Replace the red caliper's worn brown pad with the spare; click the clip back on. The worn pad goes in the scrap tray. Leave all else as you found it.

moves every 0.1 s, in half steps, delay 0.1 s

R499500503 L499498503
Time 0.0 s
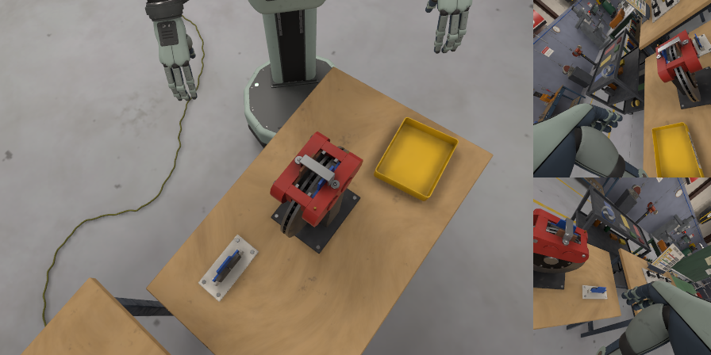C568 R446647363500600499504499400081t513490603i518589604m503590605r489590602e459614451 L565648379500600501495499600081t513510603i518411604m503411605r489410602e584620462

B501498501
B503494505
B505487510
B508481516
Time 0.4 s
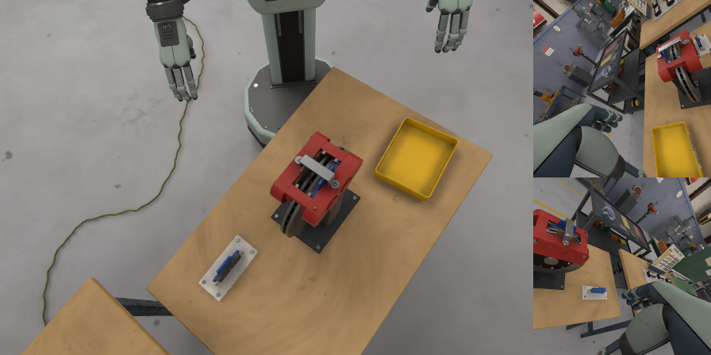C568 R447647362500600499505499400081t513490603i518589604m503590605r489590602e458614450 L566648379500600501494499600081t513510603i518411604m503411605r489410602e583620462

R491500501 B511474520
B514468525
L496500500 B517462530
B520457535
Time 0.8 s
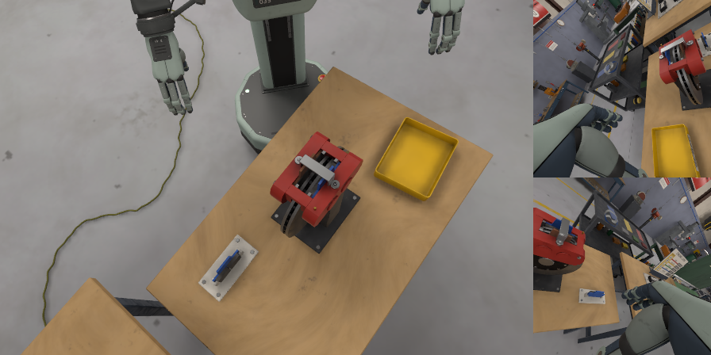C568 R444647353500600499512499401081t513490603i518589604m503590605r489590602e451614443 L561648378500600501488499599081t513510603i518411604m503411605r489410602e575620462

B522452538
B523448541
B526443545
B528441548
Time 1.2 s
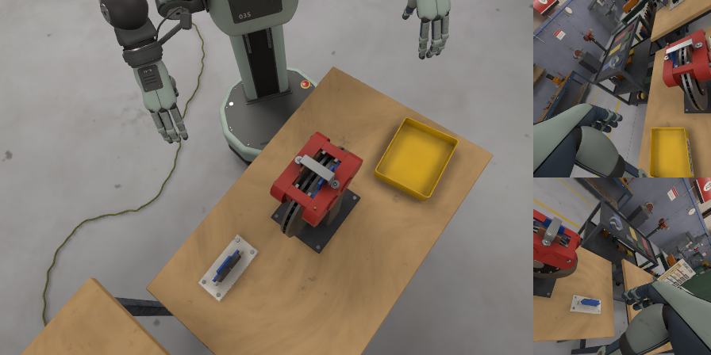C568 R441647338500600499523499403081t513490603i518589604m503590605r489590602e438614429 L555648376500600501477499597081t513510603i518411604m503411605r489410602e560620461

B530437551
B530435552
B530434552
B532431555
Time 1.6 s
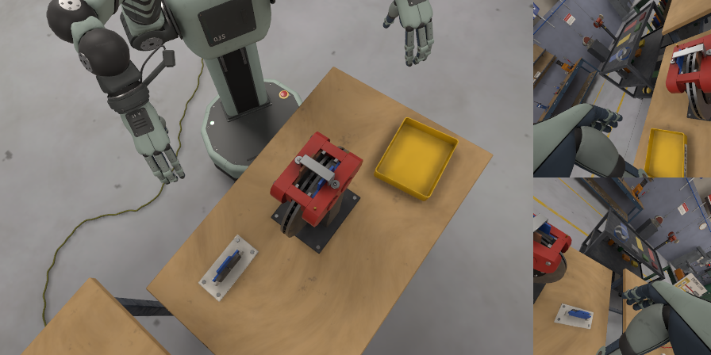C568 R440647317500600500537499407081t513490603i518589604m503590605r489590602e424614408 L547648372500600501463499593081t513510603i518411604m503411605r489410602e540620457

B533431556
B532433555
B532433554
B532433554
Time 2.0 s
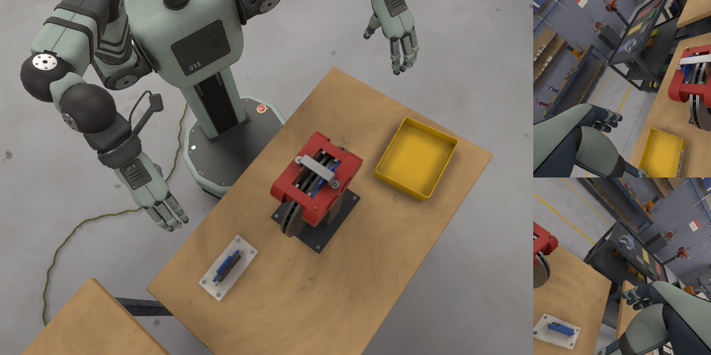C568 R442647295501600500551499414081t513490603i518589604m503590605r489590602e412614382 L539648366500600501449499586081t513510603i518411604m503411605r489410602e519620449

B531435552
B529438550
B527440547
B525445544
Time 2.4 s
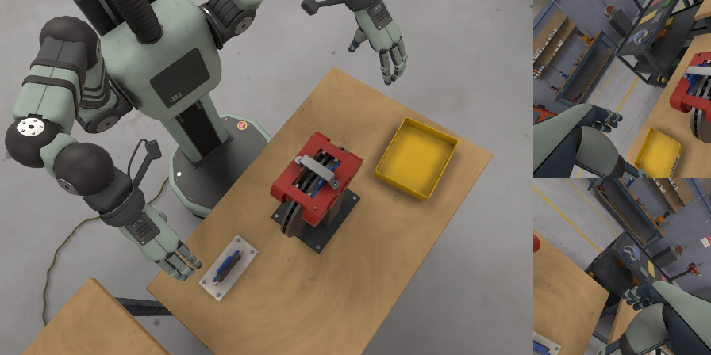C568 R447647275501600500564499423081t513490603i518589604m503590605r489590602e405614356 L532648360500600501436499577081t513510603i518411604m503411605r489410602e500620439

B524448541
B521454537
B519458533
B516464529
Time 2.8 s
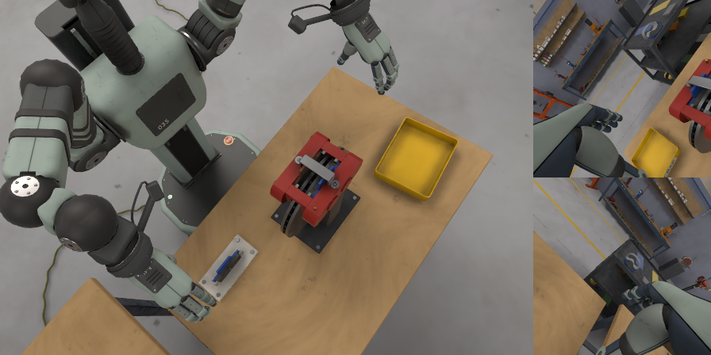C568 R453647260501600500572499431081t513490603i518589604m503590605r489590602e402614335 L528648354500600501428499569081t513510603i518411604m503411605r489410602e486620429

B513470524
B511475520
B508482515
B505489509
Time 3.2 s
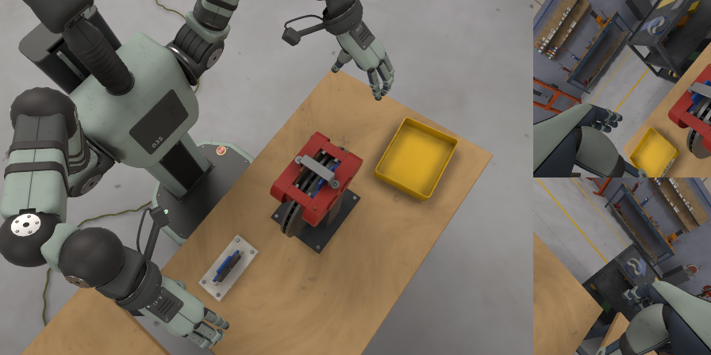C568 R457647252501600500577499436081t513490603i518589604m503590605r489590602e401614322 L526648351500600501423499564081t513510603i518411604m503411605r489410602e478620422

B502495504
hold
hold
hold
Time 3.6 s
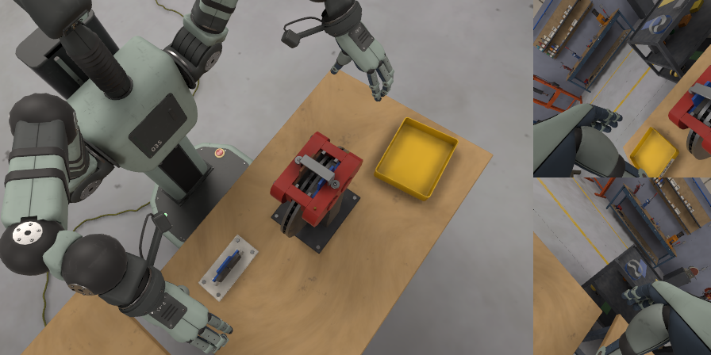C568 R459647251501600500577499437081t513490603i518589604m503590605r489590602e401614319 L526648351500600501423499563081t513510603i518411604m503411605r489410602e477620420

hold
hold
hold
Re483492499
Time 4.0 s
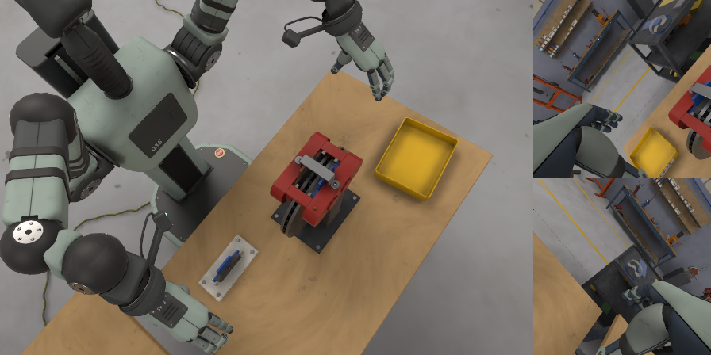C568 R459647251501600500577499437081t513490603i518589604m503590605r489590602e401614319 L526648351500600501423499563081t513510603i518411604m503411605r489410602e477620420

Re468486499
Re466486498
Re469488496
Re470490493
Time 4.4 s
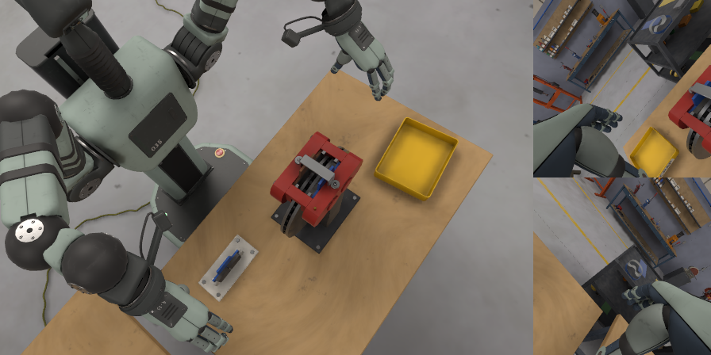C568 R458647251501600500577499437081t513490603i518589604m503590605r489590602e396612319 L526648351500600501423499563081t513510603i518411604m503411605r489410602e477620420

R501502502e473492491 L499502503
R511510503504500495500 L501512509
R524522504509500492500 L504524518
R544540503516500488500 L512542530
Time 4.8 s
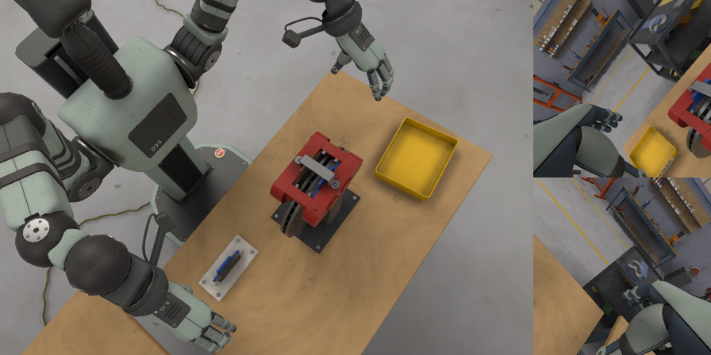C568 R460649251503600502577499437081t513490603i518589604m503590605r489590602e391610318 L526650352500600501422499563081t513510603i518411604m503411605r489410602e477620421

R562554508521498485500 L518558540
R572558521522498482500 L519564542498500501500
R574554539520500483500 L518560540
R569542561515500486500 L511546533
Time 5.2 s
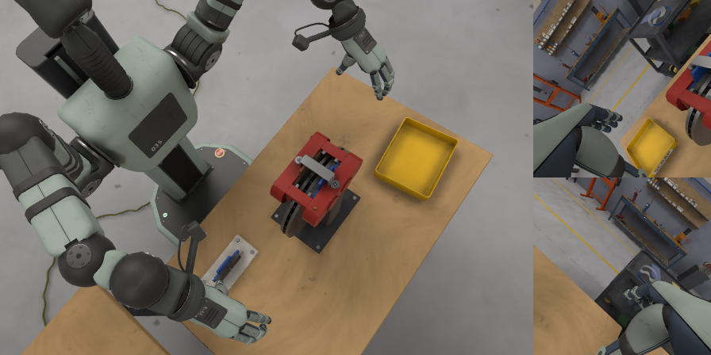C568 R474660255513598517578500437081t513490603i518589604m503590605r489590602e394612310 L530662360499600500422499563081t513510603i518411604m503411605r489410602e482627431

R559528579511500491500 L507530522499502498500
R548516592506500494500 L500514512
R542506597
R539500600
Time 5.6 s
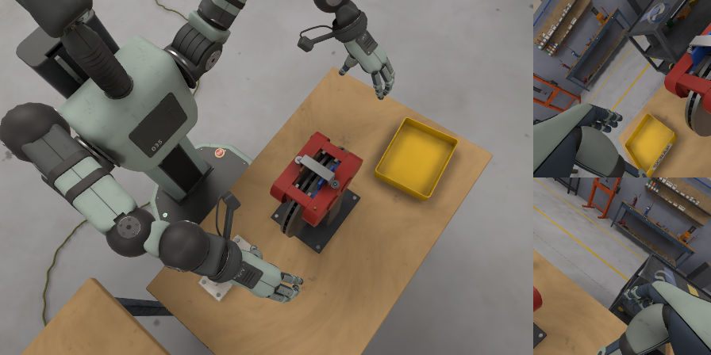C568 R487665272518596523578500437081t513490603i518589604m503590605r489590602e399613315 L532667364500600500423500564081t513510603i518411604m503411605r489410602e484632437

R539500600e507500545
R538502599e499498529 L497498499
R537502597e499500517
R537500600e504502514
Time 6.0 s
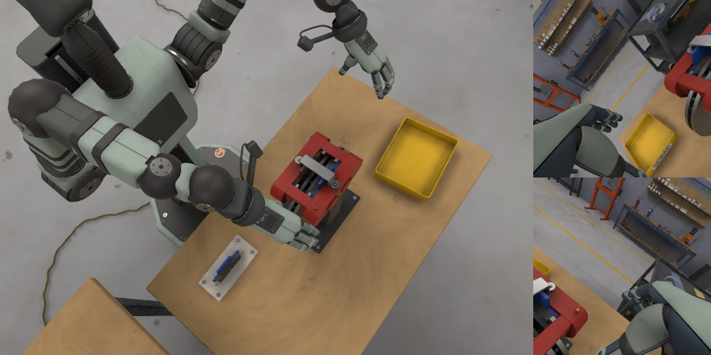C568 R495666293519596523578500437081t513490603i518589604m503590605r489590602e400613325 L532667364500600500423500564081t513510603i518411604m503411605r489410602e484632437

R537500600e510506513 L497498499
R536500595e517508508
R531500584e522510505
R522500562e520510502
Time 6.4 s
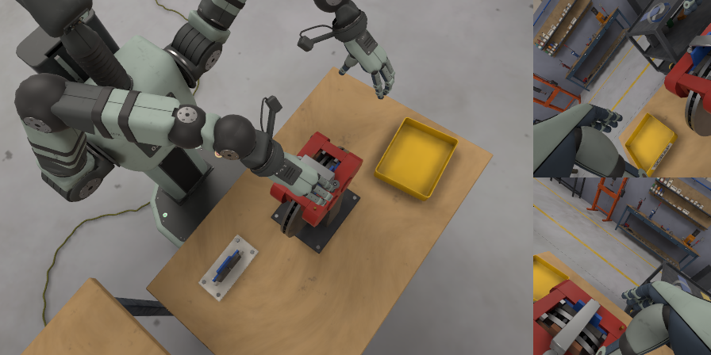C568 R503666314519596523578500437081t513490603i518589604m503590605r489590602e401614327 L532667364500600500423500564081t513510603i518411604m503411605r489410602e484632437

R514500541e516508499
R504498518
R499498506
hold
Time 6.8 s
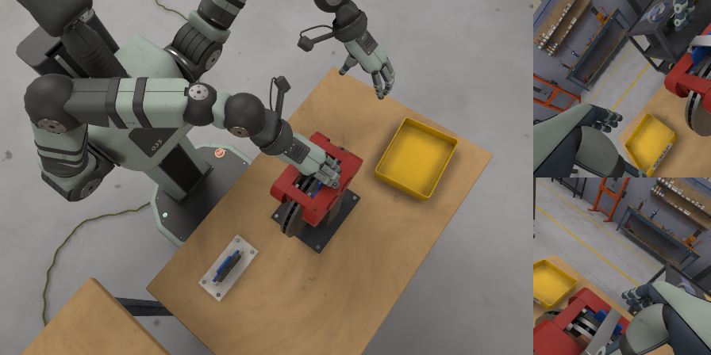C568 R506666321519595523578500437081t513490603i518589604m503590605r489590602e404615328 L532667364500600500423500564081t513510603i518411604m503411605r489410602e484632437

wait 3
R494498499 L496496500
hold
R494496499
L496498500
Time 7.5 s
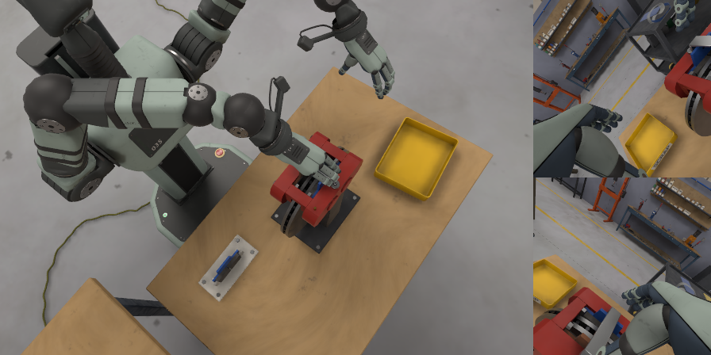C568 R506666321519595523578500437081t513490603i518589604m503590605r489590602e404615328 L532667364500600500423500564081t513510603i518411604m503411605r489410602e484632437

hold
hold
R499508498
R502524499e511508488
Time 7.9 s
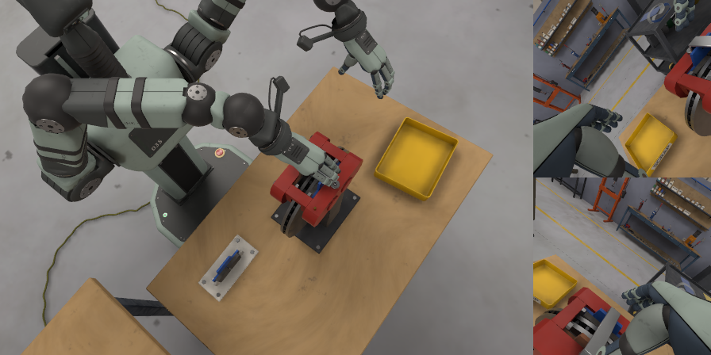C568 R506666321519595523578500437081t513490603i518589604m503590605r489590602e404615328 L532667364500600500423500564081t513510603i518411604m503411605r489410602e484632437

R503536498499500498500e515510479
R503540498e516510476
R502536496e516508480
R499530498e514508484
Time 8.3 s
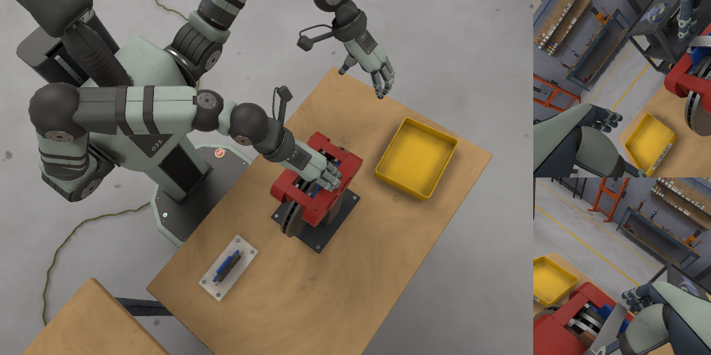C568 R507674320519595523578499437081t513490603i518589604m503590605r489590602e406616324 L532667364500600500423500564081t513510603i518411604m503411605r489410602e484632437

R496520500e510506489
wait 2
R497498499
Rt500503501i500497501m500496500r500496500
Rt500507501i500493501m500493500r500493500
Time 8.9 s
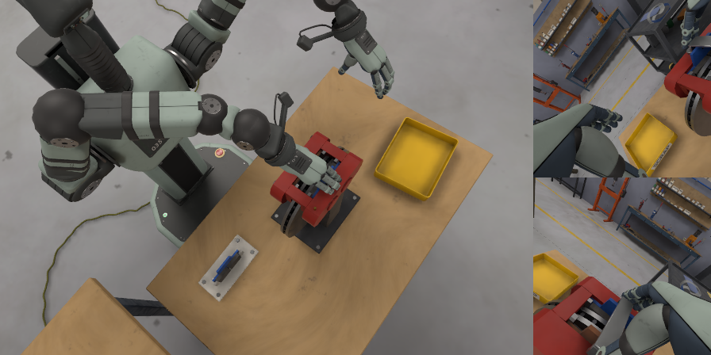C568 R507677320519595523578499437081t513490603i518589604m503590605r489590602e407617322 L532667364500600500423500564081t513510603i518411604m503411605r489410602e484632437

Rt500510501i500490501m500490500r500490500
Rt500505501i500497500m500501500r500495500
Rt500519503i500493502m500497501
Rt501537501i499482503m500493501
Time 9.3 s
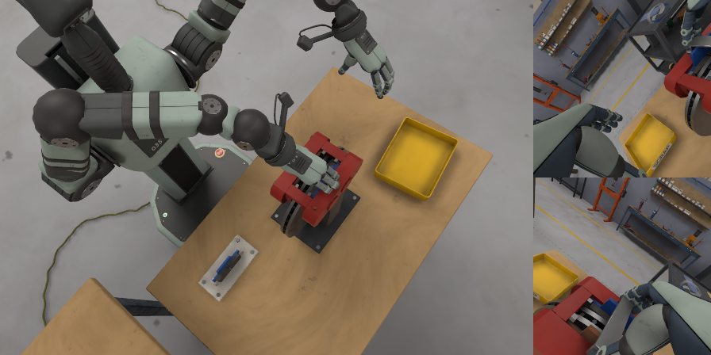C568 R507677320519595523578499437074t513495604i518582605m503583605r490581602e407617322 L532667364500600500423500564081t513510603i518411604m503411605r489410602e484632437

Rt502549495i499474502m500488500
Rt502546495i499472502m500488500
Rt503545493i499470500m500486499r500499500
hold
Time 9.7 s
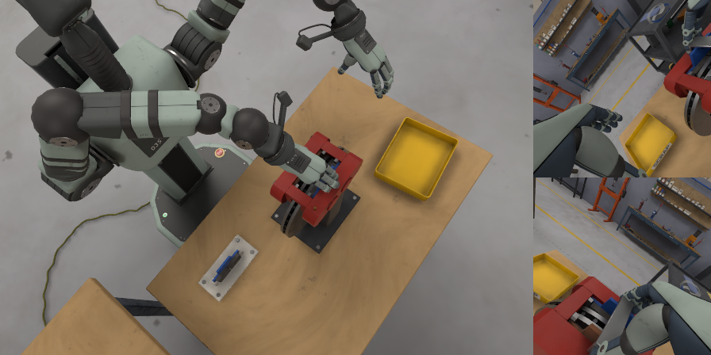C568 R507677321519595523578499437071t512500606i517584606m503583606r490581602e407617322 L532667364500600500423500564081t513510603i518411604m503411605r489410602e484632437

hold
hold
hold
R499496498
R499492498499502498500e503502493
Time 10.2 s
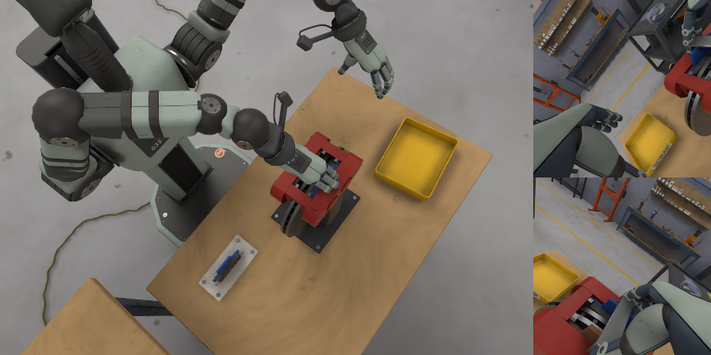C568 R507677321519595523578499437070t513500605i517582606m503582606r490580602e407617322 L532667364500600500423500564081t513510603i518411604m503411605r489410602e484632437

R499488498e503502489
R498486497e503502489
R498486497e502502492
R498488497499500498500e503502493
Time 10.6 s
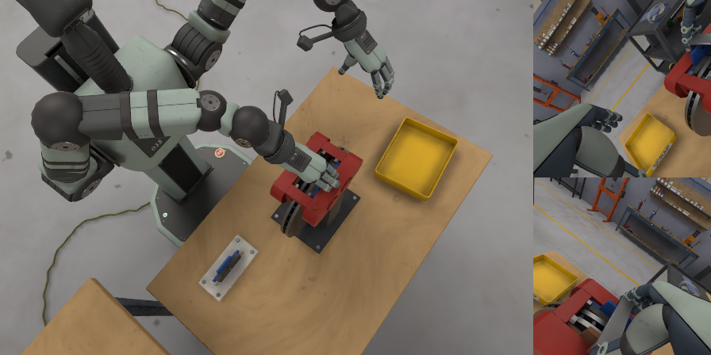C568 R507675321520595522578499437070t512499605i517582606m503582606r490580602e407617321 L532667364500600500423500564081t513510603i518411604m503411605r489410602e484632437

hold
hold
R498494497
hold
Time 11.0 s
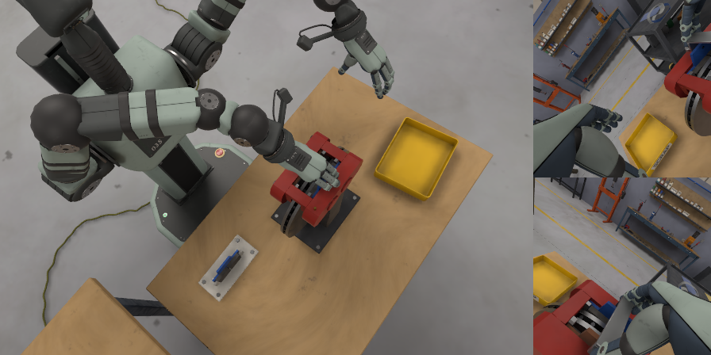C568 R507675321520596522578498437070t512499605i517582606m503582606r490580602e407617320 L532667364500600500423500564081t513510603i518411604m503411605r489410602e484632437

L496498498t500499501i500502501m500502500r500502500
R499486498 L494498494t500495501i500505501m500505500r500505500
R497472499e500500496 L491498494t500492501i500508501m500508500r500508500
R494450494e495498492 L489498493t500490501i500509500m500510500r500510500
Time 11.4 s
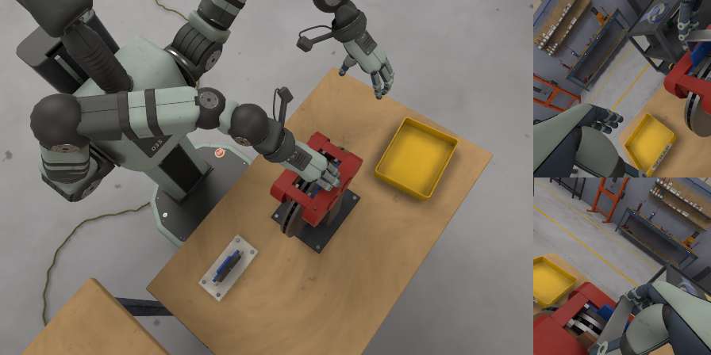C568 R508673320520595522578498437070t513500605i517583606m503583605r490580602e407617320 L532667363500600500423500564080t513507604i518415605m503414605r490414602e484632437

R488438484 L489498493t500489500i500510500m500511500r500511500
R471450454t502544494i500471501 L490498492t500489500i500510500m500511500r500511500
R456474422 L490498492t500489500i500511500m500511500r500511500
R446492406 L488498489t500489500i500511500m500511500r500511500
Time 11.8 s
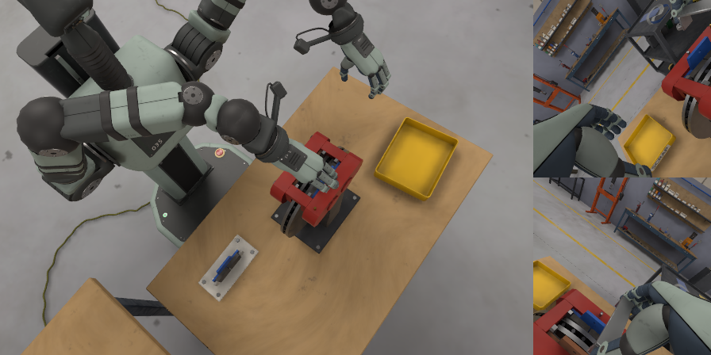C568 R504663314520595522578498437070t512500605i517583606m503583605r490580602e403615317 L530667362500600500423500564054t513494605i518428605m503427605r490427602e484631436

R445498405 L484500482t500489500i500511500m500511500r500511500
R445498405 L471500469t500490500i500511500m500511500r500511500
R445498405 L459502453t500490500i500506500m500511500r500510500
R445498405 L443502435t500497500i500506500m500505500r500505500
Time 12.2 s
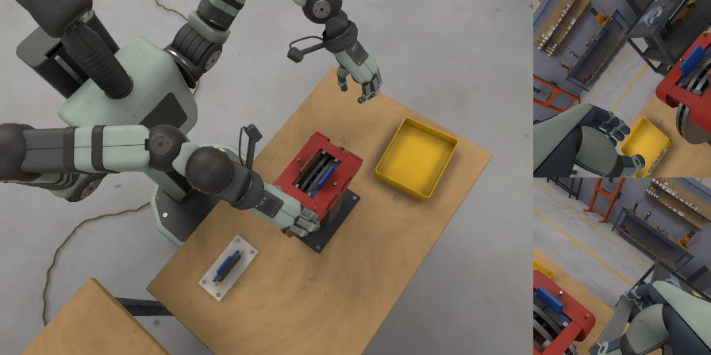C568 R494662294521595522578498437070t512500605i518583606m503583605r490580602e393613306 L526667357500600500423500564028t513481605i518441606m503441605r490441602e484630434

R445500405 L434504421t500496500i500504500m500504500r500504500
R446500406 L429504412t500497499i500503499
R446500406503500501500 L427506414t501485495i500508497m500505498
R449498411 L430504419t500498500i500501500m500501500
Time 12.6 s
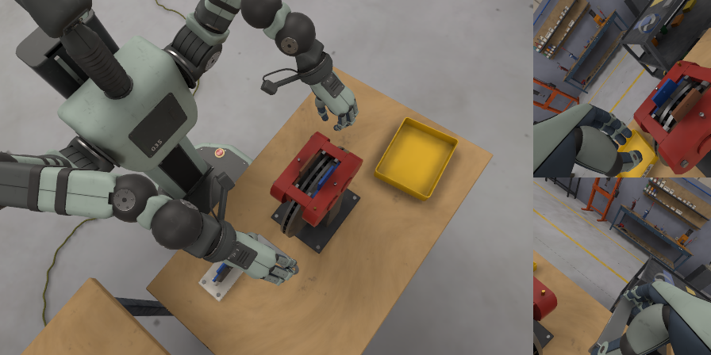C568 R483662274520595522578498437070t512500605i518583606m503583605r490580602e384614296 L513669340500600500423500564017t513476604i518446605m503446605r490446602e482624423

R455498420 L438504428t500495499i500503500m500502499
R465498440 L453502444t501489497i500506499m500503499
R477498460 L468502464t500502500i500499500m500499500
R489498483 L483500485t499507502i500496501m500497501
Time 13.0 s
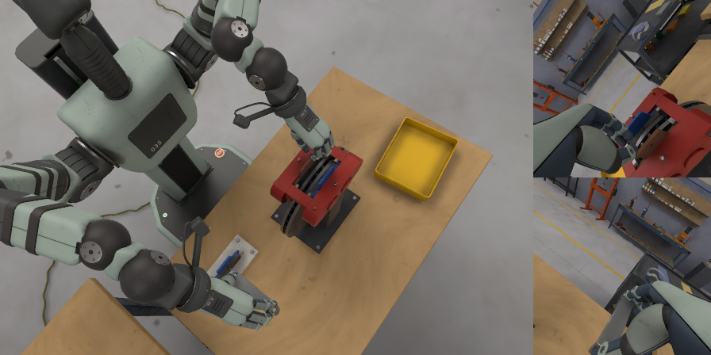C568 R475662258520595523578499437070t512500605i518583606m503583605r490580602e378616289 L502670326500600500423500564002t514465602i518452604m504450604r490446602e478619410

R496498498 Lt499510503
Li500497501
hold
hold
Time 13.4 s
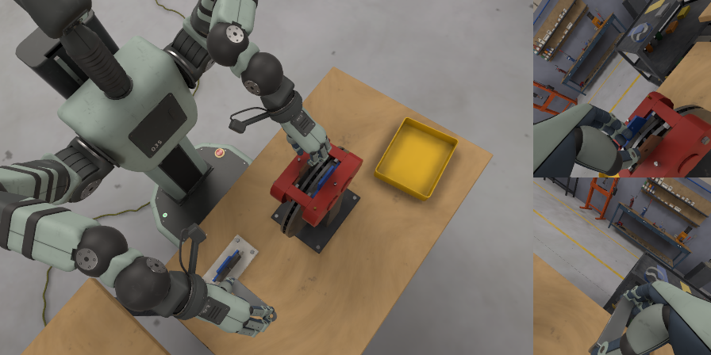C568 R474662257520595523578499437070t512500605i518583606m503583605r490580602e378616288 L501670324500600500423500564015t512475604i518447605m503446605r490446602e477618407

hold
R499498503t504543494m500485500 L499500503
R500498504
hold
L499498503
hold
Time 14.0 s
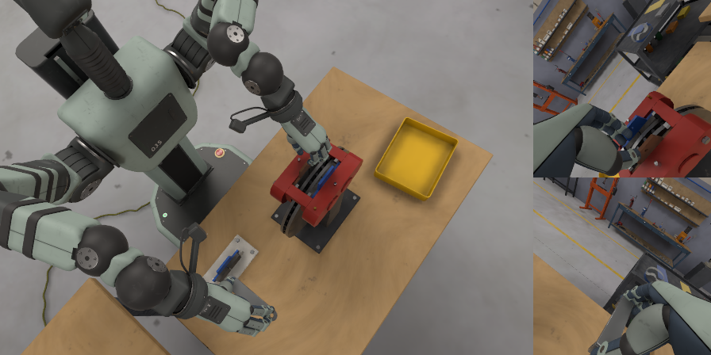C568 R474662257520595523578499437070t513500605i518583606m503583606r490580602e378616289 L501670324500600500423500564016t512475605i518446605m503446605r490446602e477618408

hold
L501514502501498502500
L503528501503498501500
L504536500
L502536499
